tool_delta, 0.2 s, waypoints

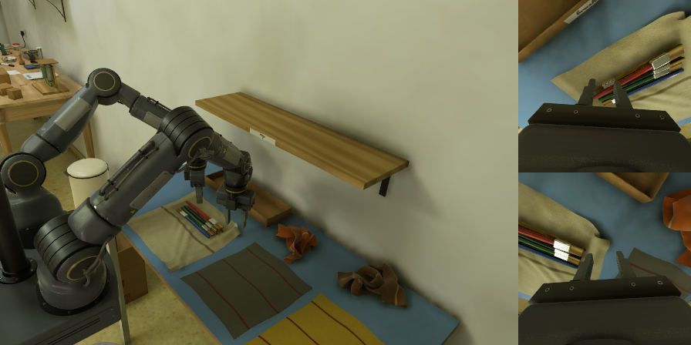R -34 725 992, 2 100 4, 95 -1 -31, 43. L -168 728 1135, 4 100 2, 11 1 -99, 34. Base. Camera 784, 3 48 88, 100 -6 0

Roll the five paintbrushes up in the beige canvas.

R512491503499500517500 L498480503500501481504 B500500500
